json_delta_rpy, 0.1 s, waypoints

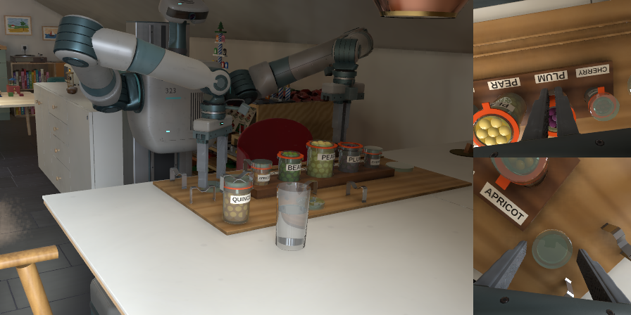R 480 -87 787, 0 0 -100, 54 -84 0, 87. L 502 332 869, 0 0 -100, -1 100 0, 11. Base. Camera 1633 -708 1171, -83 50 -24, 51 86 3

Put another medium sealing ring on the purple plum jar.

{"right": {"position": {"x": -0.1, "y": -0.1, "z": -8.9}, "rotation": {"roll": 0.1, "pitch": -0.1, "yaw": 0.0}}, "left": {"position": {"x": 0.0, "y": 0.0, "z": -7.8}, "rotation": {"roll": 0.0, "pitch": -0.1, "yaw": -0.4}, "grip": 0.00}, "base": {"forward": -0.3, "left": 0.0, "turn_left": 0.0}}
